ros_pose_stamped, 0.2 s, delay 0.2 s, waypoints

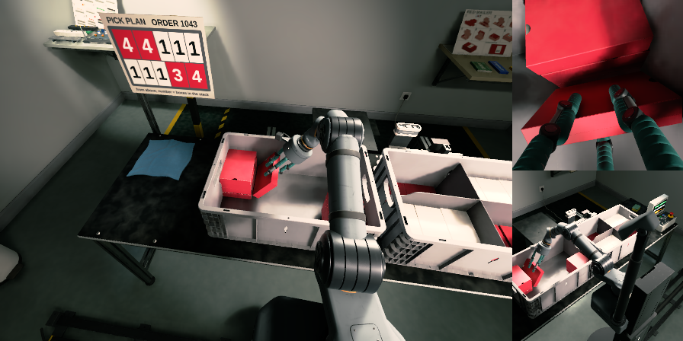R 679 237 122, -2 58 -81, 85 43 29, 45. Base. Head 10 49. Camera 17 182 871, 65 12 -75, 17 -98 0
pose: {position: {x: 0.6789, y: 0.2366, z: 0.1215}, orientation: {x: -0.464, y: -0.832, z: -0.261, w: 0.157}}
gripper: {position: 0.0454}
base: {forward: 0.0000, left: 0.0000, turn_left: 0.000}
head: {pan: 0.175, tilt: 0.848}

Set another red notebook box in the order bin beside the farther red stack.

pose: {position: {x: 0.6789, y: 0.2386, z: 0.1045}, orientation: {x: -0.466, y: -0.831, z: -0.260, w: 0.154}}
gripper: {position: 0.0133}
base: {forward: 0.0000, left: -0.0005, turn_left: 0.000}
